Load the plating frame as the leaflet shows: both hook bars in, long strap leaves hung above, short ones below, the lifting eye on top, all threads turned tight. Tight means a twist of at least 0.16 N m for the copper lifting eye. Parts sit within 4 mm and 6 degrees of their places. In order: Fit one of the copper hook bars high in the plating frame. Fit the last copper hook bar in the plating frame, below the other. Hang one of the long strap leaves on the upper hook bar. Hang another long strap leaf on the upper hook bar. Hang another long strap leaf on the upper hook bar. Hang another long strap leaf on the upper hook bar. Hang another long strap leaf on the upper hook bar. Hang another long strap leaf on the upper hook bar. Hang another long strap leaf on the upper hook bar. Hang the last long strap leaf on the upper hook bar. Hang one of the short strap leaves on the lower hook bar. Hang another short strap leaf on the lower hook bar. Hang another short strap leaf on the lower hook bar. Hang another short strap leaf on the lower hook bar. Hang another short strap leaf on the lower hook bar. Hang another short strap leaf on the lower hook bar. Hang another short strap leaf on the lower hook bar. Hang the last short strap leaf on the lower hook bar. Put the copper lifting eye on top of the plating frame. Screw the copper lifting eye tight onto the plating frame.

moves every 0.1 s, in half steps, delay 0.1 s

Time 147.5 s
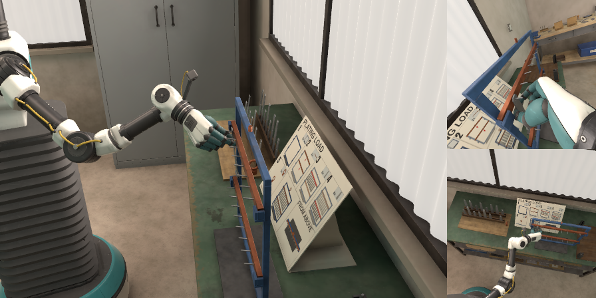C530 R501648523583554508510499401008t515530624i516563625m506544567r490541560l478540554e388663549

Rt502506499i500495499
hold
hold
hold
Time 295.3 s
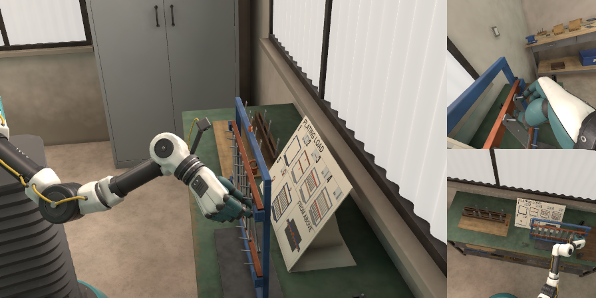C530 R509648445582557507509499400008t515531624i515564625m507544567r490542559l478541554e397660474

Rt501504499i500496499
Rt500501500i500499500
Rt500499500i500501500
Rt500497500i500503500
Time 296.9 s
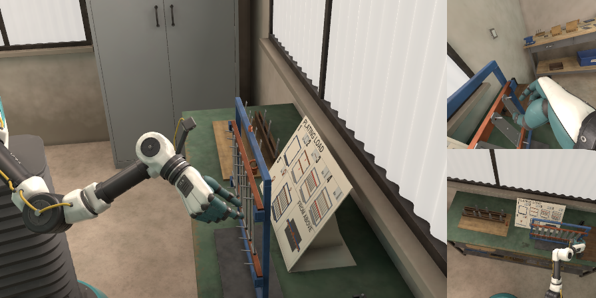C530 R500647445582557506509499400017t514524624i515570625m507543571r490541563l478539557e390662466

R459534582501500504500m499500502r500500502l501500502
R475550605501500504500m500500502
R479554613501500504500m500500502
R476554614499500504500r500499501
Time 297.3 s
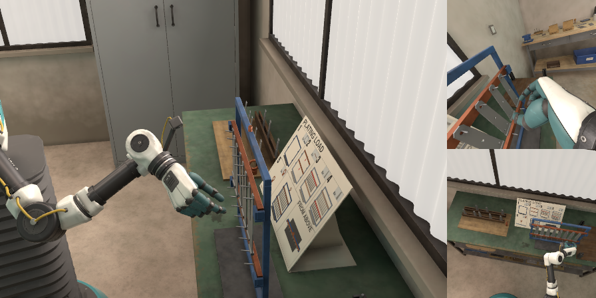C530 R492654460581559506509499400017t514524624i515570625m506543573r490541565l479539559e385669466

R475552612499500504500
R476552610499500504500
R476554610501500504500
R475554612501500504500
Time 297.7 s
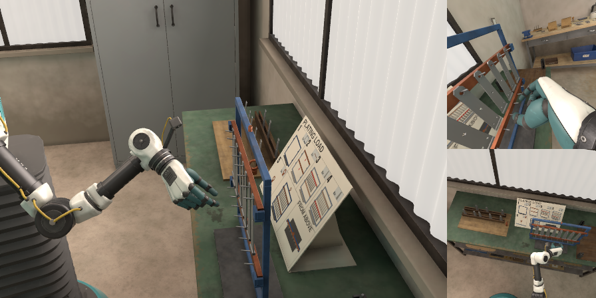C530 R488664479579561506508498400017t514524624i515570625m506543574r490540566l479539559e384682487

R475554612501500504500
R476554610499498504500
R476554610499498504500
R476552608499500504500
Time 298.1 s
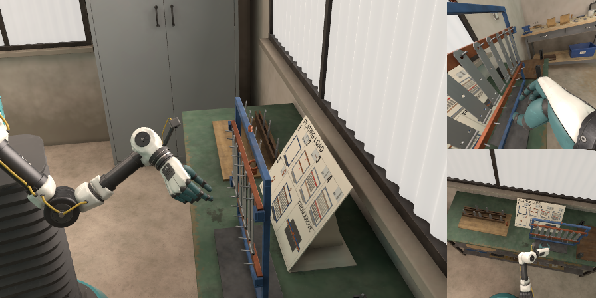C530 R483676503577564506509498400017t514524624i515570625m506543574r490540566l479539559e379689509

R477550604501500504500
R480540586
R486528561
R491512531500500500500
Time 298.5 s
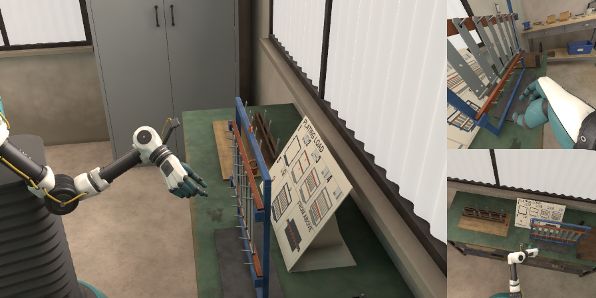C530 R479686521575565505508499400017t514524624i515570625m506543574r490540566l479539559e372691527

hold
hold
hold
hold
hold
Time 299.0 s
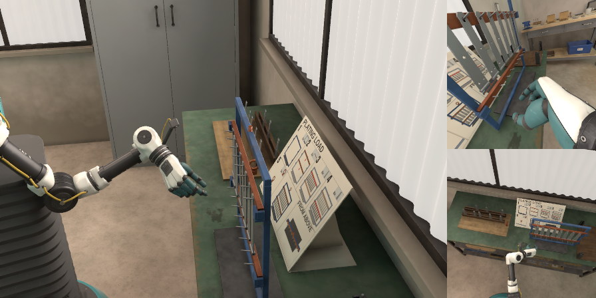C530 R479687523575566505508499400017t514524624i515570625m506543574r490540566l479539559e370691530

B503504500
B509511500
B516519500
B523527500
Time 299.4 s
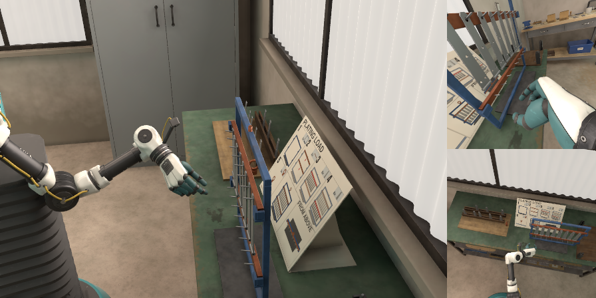C530 R480687526575565506509499400017t514524624i515570625m506543574r490540566l479539559e371691532

B529534500
B534540500
B538545500
R500498500 B541549500
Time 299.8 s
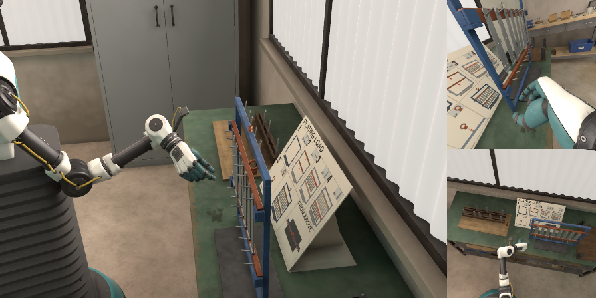C530 R486687546575566506509499400017t514524624i515570625m506543574r490540566l479539559e376691549

B543551500
B544552500
B544553500
B543551500
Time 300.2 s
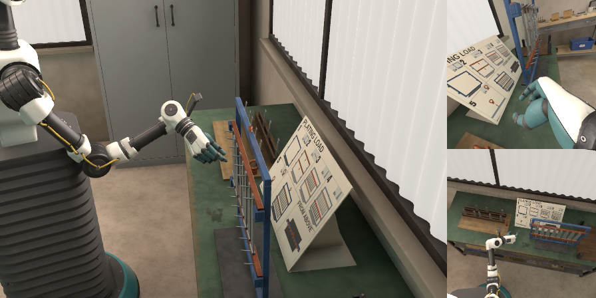C530 R495687573575566506509499400017t514524624i515570625m506543574r490540566l479539559e385691576

B541549501
B538545501
B535541500
B530535500
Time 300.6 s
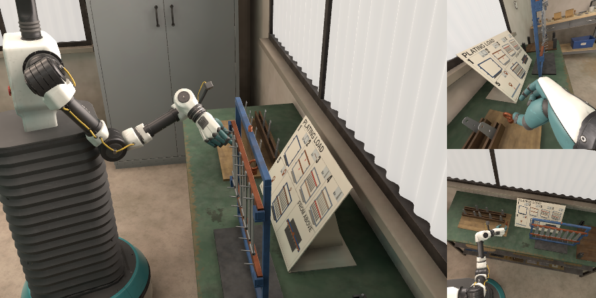C530 R503687599575566506509499400017t514524624i515570625m506543574r490540566l479539559e394691602

B523528500
B517520500
B510512500
hold
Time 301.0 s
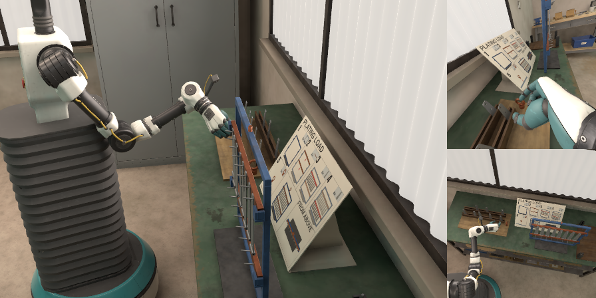C530 R508687613575566505509498400017t514524624i515570625m506543574r490540566l479539559e399691617

hold
R501500498t501498500i500501500 B500500500
R512512502t501496500i500503500
R525526506
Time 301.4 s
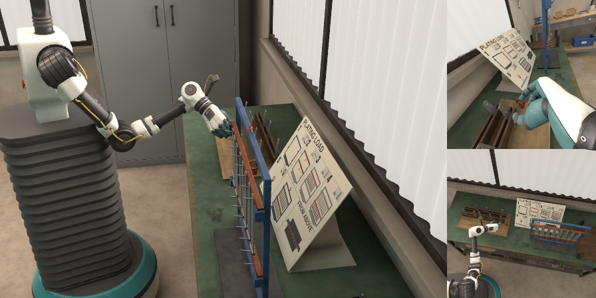C530 R508688612575565506509499400018t515523624i515570625m506543574r490540566l479539559e399691619

R543544502
R553556497t500499500
R559560499
R556550502
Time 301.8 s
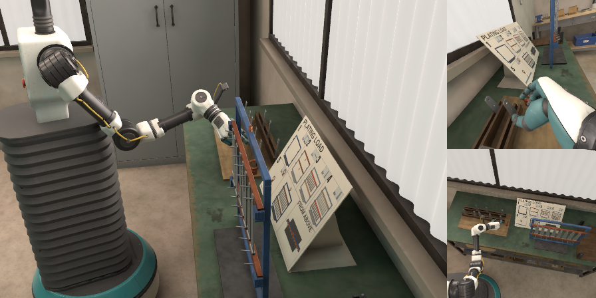C530 R517697613575566506509499400022t515520624i515573625m506543574r490540566l479539559e403690617

R545538503
R532526503
R518514503
R508504502
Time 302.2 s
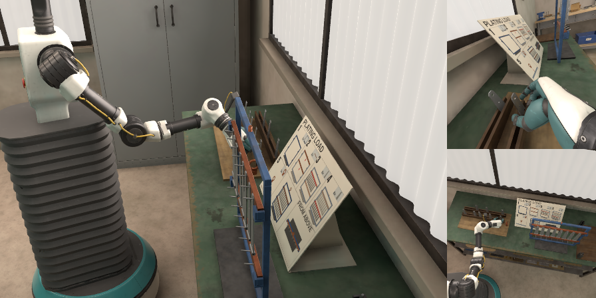C530 R526705613575566506509499400022t515520624i515573625m506543574r490540566l479539559e410685617

hold
hold
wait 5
R497496497500502500500
R496496493
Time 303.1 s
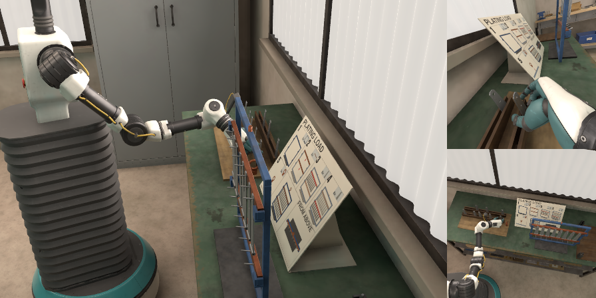C530 R527706613575566506509499400022t515520624i515573625m506543574r490540566l479539559e411685617

hold
R497498495
hold
hold
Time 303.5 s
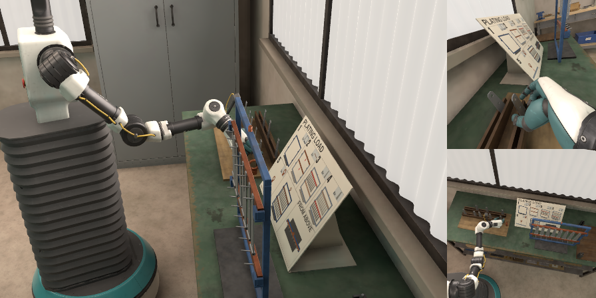C530 R526706612575566505508499400022t515520624i515573625m506543574r490540566l479539559e411685616

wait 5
R498496501498498499500t500512500i500489500
R498496501498496499500
Rt500502500i500497500
R498494501t500504499i500496499m500500498r500500498l500500499
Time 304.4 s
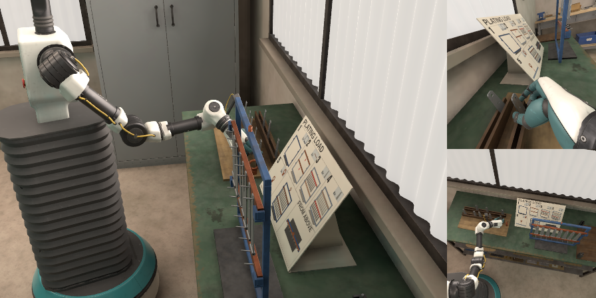C530 R526706612575566505509498400011t515528625i515565625m506543574r490540566l479539559e411685616

Rm500500497r500500497l500500497
Rt500506499m500500497
Rm500500497r500500497l500500498
Ri501496499m500500497r500501498l500501498
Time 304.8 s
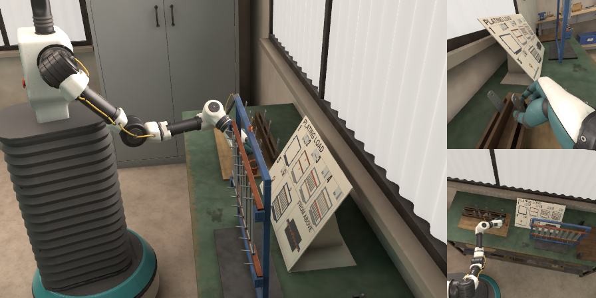C530 R526706612575566506510498400010t515529624i515565625m506543572r490540564l479539557e411685616

Rr500501498
hold
hold
R494496500
R489492501
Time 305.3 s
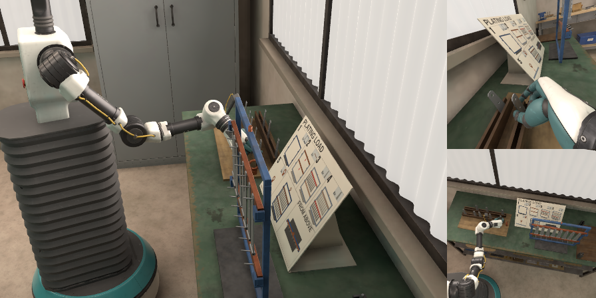C530 R526706612575566506510498400010t515529624i516565625m506543569r490541561l478540555e411685616

R489476501
R492454500
R490426499
R484406497
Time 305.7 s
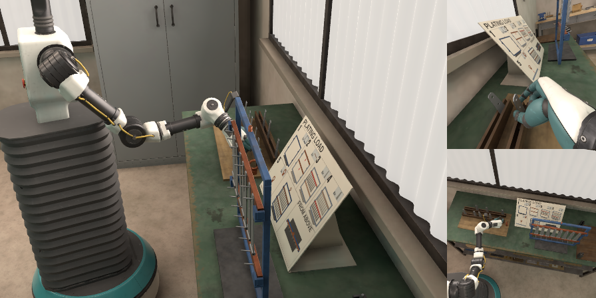C530 R525702612575566506510498400010t515529624i516565625m506543569r490541561l478540555e410686616

R473394494
R462396480501500498500
R466422446499500496500
R479454408500500492500
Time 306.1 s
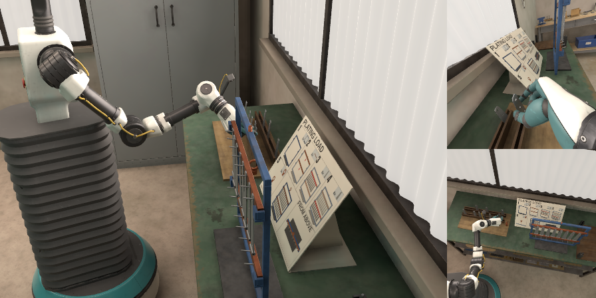C530 R521684610575565506510498400010t515529624i516565625m506543569r490541561l478540555e410685616

R493480385500500492500
R498488380501500490500
R498492380501502490500
R496492382501502490500
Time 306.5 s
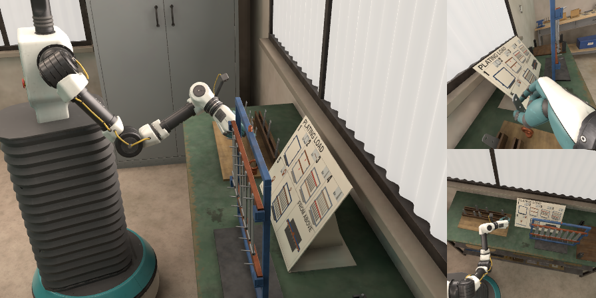C530 R519678590579561507510498401010t515529624i516565625m506543569r490541561l478540555e409688599

R495492384500502492500
R497492393500500492500t502504499m500500499r500501499
R497492418500500494500
R498492443500500494500
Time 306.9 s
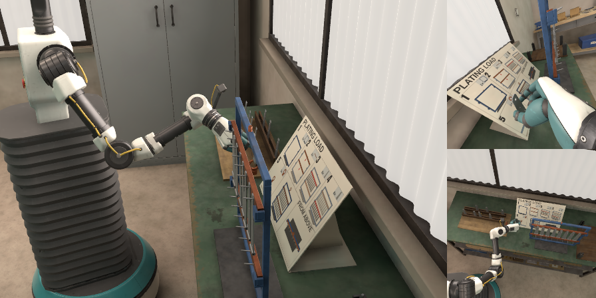C530 R519678570582557507509498400010t515529624i516565625m506543568r490541561l478540555e406686575

R497494474
hold
hold
B499500500
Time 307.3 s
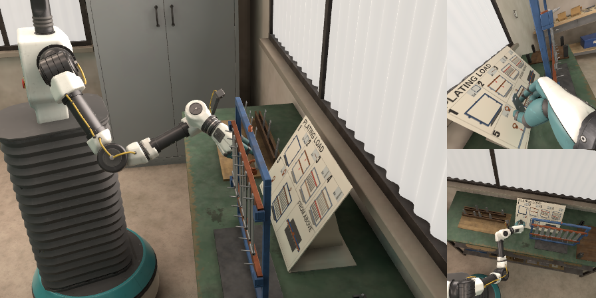C530 R519677560584554507509498400010t516529624i516565625m506543568r490542560l478540555e404684566

R498496499 B491501500
B477502500
B462504500
B451505500
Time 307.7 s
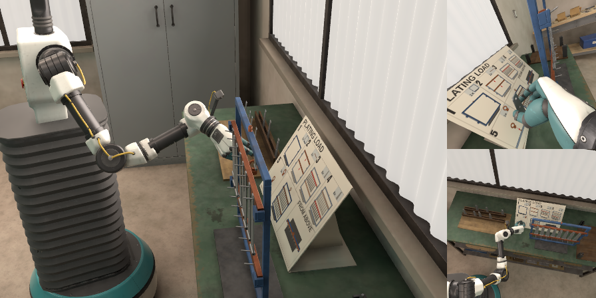C530 R516678559584555507509498400010t516529624i516564625m506543568r490542560l478540555e400684565

B444506500
B445505500
B452505500
B464504500
